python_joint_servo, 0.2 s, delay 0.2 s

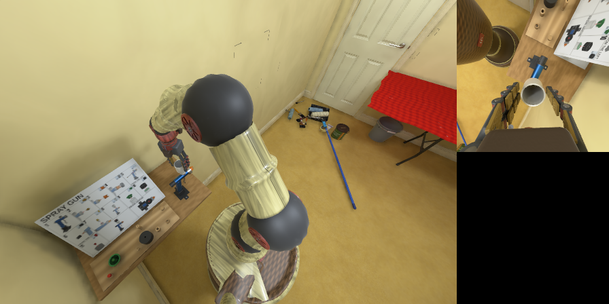R joints 8 -8 42 99 0 47 -122, 487 -61 257, 0 0 -100, 91 41 0, 62. Torso joints 272. Base. Camera 21 133 955, 37 -47 -80, -78 -62 0
arm.servo_j([0.138, -0.144, 0.732, 1.734, 0.007, 0.817, -2.131])
arm.gripper.move(0.062)
torso.move(0.272)
base.move(0.000, 0.000, 0.000)

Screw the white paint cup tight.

arm.servo_j([0.138, -0.141, 0.727, 1.737, 0.009, 0.817, -2.911])
